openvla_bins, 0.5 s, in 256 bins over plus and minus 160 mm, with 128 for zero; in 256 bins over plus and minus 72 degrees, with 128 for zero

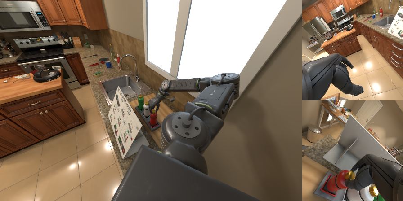R 19 77 703, 0 75 67, -92 26 -29, 13, tips 13 21 105, 13 57 106, 6 36 62, -8 34 55, -18 33 50. L -486 434 65, 18 60 78, 71 47 -53, 37, tips 12 -5 104, 13 -73 106, 5 -37 62, -9 -34 55, -18 -33 50. Base. Head -65 42. Camera 1620, 0 -75 -67

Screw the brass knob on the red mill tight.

129 128 129 128 176 170 0 130 140 124 129 116 123 128 128 125 128 128 125 129 128 126 128 128 128 128 128 128 117 128 128 128 128 128 128 128 128 128 128 128 128 128 128 128 128 128 128 128 128
